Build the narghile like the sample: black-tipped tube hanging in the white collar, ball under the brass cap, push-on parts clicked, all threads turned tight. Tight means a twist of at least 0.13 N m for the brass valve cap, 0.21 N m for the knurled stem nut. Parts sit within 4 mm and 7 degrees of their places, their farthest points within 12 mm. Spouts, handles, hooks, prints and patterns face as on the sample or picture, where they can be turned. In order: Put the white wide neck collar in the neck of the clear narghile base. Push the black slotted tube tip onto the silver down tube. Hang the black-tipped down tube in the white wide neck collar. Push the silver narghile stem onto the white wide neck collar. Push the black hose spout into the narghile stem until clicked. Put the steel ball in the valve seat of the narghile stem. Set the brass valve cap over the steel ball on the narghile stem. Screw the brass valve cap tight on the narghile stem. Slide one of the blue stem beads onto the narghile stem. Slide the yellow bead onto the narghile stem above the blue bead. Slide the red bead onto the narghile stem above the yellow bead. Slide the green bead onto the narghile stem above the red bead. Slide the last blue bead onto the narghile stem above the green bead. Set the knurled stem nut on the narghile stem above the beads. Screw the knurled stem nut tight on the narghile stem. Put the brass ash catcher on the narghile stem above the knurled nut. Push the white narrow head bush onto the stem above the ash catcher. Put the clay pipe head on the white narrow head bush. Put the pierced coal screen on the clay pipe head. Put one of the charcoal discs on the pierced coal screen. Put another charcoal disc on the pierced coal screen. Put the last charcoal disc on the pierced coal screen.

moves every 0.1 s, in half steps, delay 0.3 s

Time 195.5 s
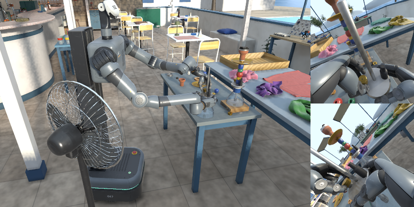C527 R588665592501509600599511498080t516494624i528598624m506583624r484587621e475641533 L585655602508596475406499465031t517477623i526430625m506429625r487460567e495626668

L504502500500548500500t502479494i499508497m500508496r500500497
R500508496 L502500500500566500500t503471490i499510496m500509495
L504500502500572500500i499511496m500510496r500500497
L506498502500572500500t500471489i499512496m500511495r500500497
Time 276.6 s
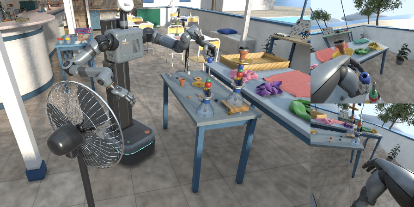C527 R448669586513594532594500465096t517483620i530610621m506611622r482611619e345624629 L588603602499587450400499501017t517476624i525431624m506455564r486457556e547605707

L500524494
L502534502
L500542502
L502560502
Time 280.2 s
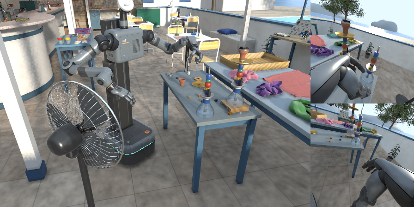C527 R448669586513594532594499465096t517483620i530610621m506611622r482611619e345623629 L571622654459567439415496553028t517484624i526424625m506456575r487459566e531624772

L488504543492516504500
L493504524
L498502510498504502500
L500500504
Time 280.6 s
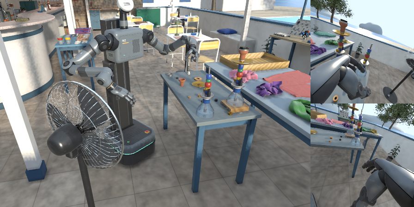C527 R448669586513594532594499465096t517483620i530610621m506611622r482611619e345623629 L565624673444559442428500570028t517484624i526424625m506456575r487459566e519628782

hold
hold
B500500503
B500500513
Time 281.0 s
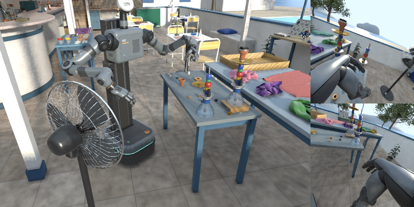C527 R448669586513594532594500465096t517483620i530610621m506611622r482611619e345623629 L564624676441557443430500572028t517484624i526424625m506456575r487459566e517629783

B500500529
R504500502 B500500545
L502500504500498500500 B500500557
B500500564
L500500502 B500500569
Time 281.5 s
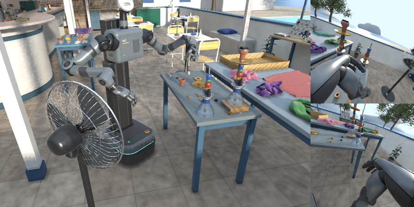C527 R452669587512594533595499468096t517483620i530610621m506611622r482611619e348623626 L565624681443557441428500569028t517484624i526424625m506456575r487459566e514629786

B500500572
B500500572
B500500567
B500500558
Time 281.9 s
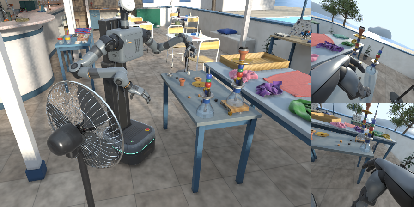C527 R475669594505594534599499486096t517483620i530610621m506611622r482611619e365623612 L569624707456557431416500554028t517484624i526424625m506456575r487459566e498629801

B500500548
B500500535
B500500521
R500500498 L500500496 B500500508
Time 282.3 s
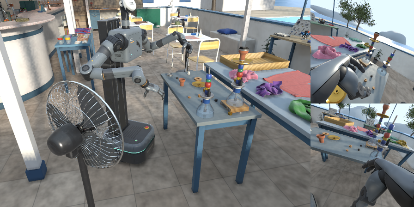C527 R498669606498594534600500507096t517483620i530610621m506611622r482611619e386623602 L566624736471557423406500535028t517484624i526424625m506456575r487459566e478629813

R498500496 B502500506
B504500513
R500500500 B507500525
R504500504 B509500536
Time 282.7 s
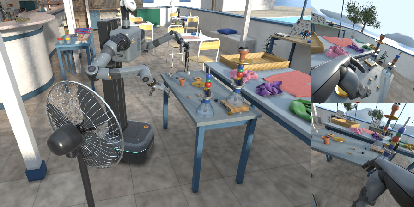C527 R506669611495594534599500514096t517483620i530610621m506611622r482611619e395623599 L564624746477557421404500528028t517484624i526424625m506456575r487459566e470629817

L502500504 B512501545
L500500504 B514501553
B516501558
B518501563
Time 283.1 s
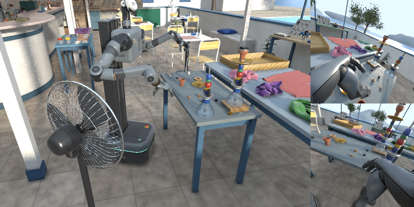C527 R514669615493594534598499520096t517483620i530610621m506611622r482611619e404623596 L564624754482557420402500522028t517484624i526424625m506456575r487459566e466629819

B519501569
B520501574
B521502578
R500498502 L498500502 B522502580
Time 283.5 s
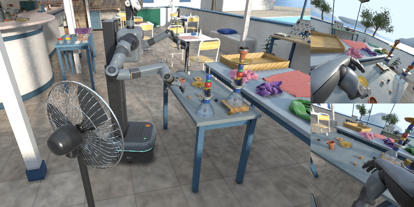C527 R536669631488594532593499537096t517483620i530610621m506611622r482611619e431623592 L561624776496557418400500505028t517484624i526424625m506456575r487459566e453629822

B522502581
B522502579
B522502578
B521502575
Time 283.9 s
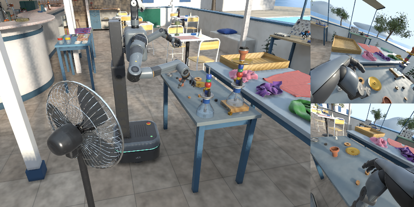C527 R561669657480594528581499558096t517483620i530610621m506611622r482611619e468623595 L551624804516557420402500481028t517484624i526424625m506456575r487459566e435629823

B520502571
B518502567
B517501561
B515501554
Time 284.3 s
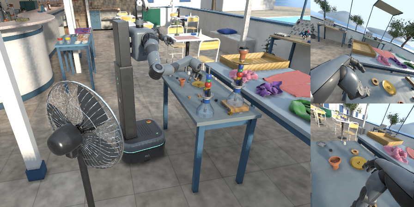C527 R580669689474594523565500576096t517483620i530610621m506611622r482611619e504623606 L534624829534557426409500458028t517484624i526424625m506456575r487459566e417629820

R500500498 B513501547
L502500498 B511501540
B509501531
R498500498 B506501522
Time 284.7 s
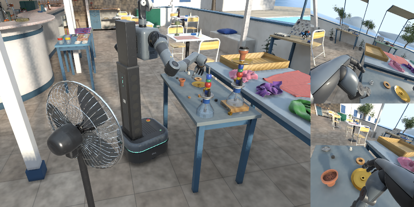C527 R588669717470594517549500587096t517483620i530610621m506611622r482611619e530623621 L517624845548557434419500442028t517484624i526424625m506456575r487459566e404629814

L502498498 B503501512
R500500496
hold
hold
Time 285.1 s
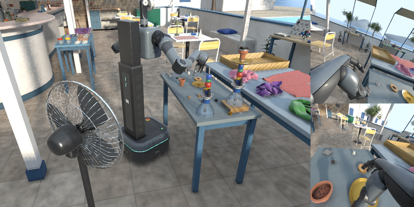C527 R591669731469594514541500591096t517483620i530610621m506611622r482611619e542623631 L508624852554557438425500434028t517484624i526424625m506456575r487459566e398629811

hold
hold
B500500500
Rt500501501i500499501r500495501
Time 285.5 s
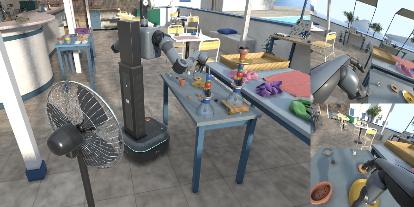C527 R591669732469594514540499592096t517483620i530610621m506611622r482611619e543623631 L507624853555557439425500433028t517484624i526424625m506456575r487459566e398629811

Rt500502501i500498502m500499501r502473500
Rt500504502i500497502m500497502r505440483
Ri500496502r505437457
Rm500497501r503457452
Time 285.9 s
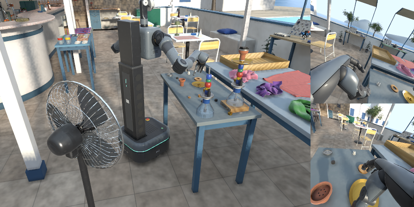C527 R591669732469594514540500592096t517483620i530610621m506611622r482608620e543623631 L507624853555557439425500433028t517484624i526424625m506456575r487459566e398629810

hold
hold
Rr500499494
R502500498500502500500t500504501i500496501m500495500r500501495
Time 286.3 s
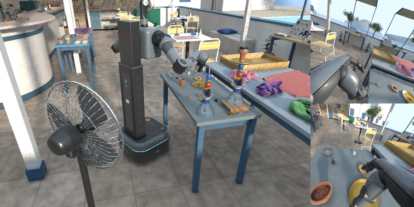C527 R591669732469594514540500592096t517486622i529606623m506608624r487541577e543623631 L507624853555557439425500433028t517484624i526424625m506456575r487459566e398629811

R508500494500508500500t500510502i499491501m500489500
R513502485500516498500t500513502i499489501m500487501
R519504475498524496500t500513501i499488500m500487500
R522504465498532496500i499489500m500488500
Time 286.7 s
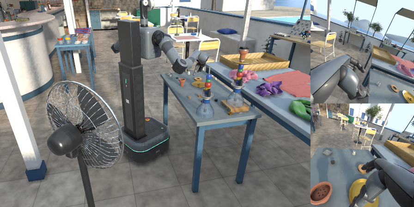C527 R591669732469594514541500591096t517487622i529605624m506606624r487540569e543623631 L507624853555557439425500433028t517484624i526424625m506456575r487459566e398629811

R522504459498536498500i499489500m500488500
R522504457498536496500i500495500m500495500
R520504455498536496500t499501498i500496500m500495500
R518504451498538496500t499507499i500497500
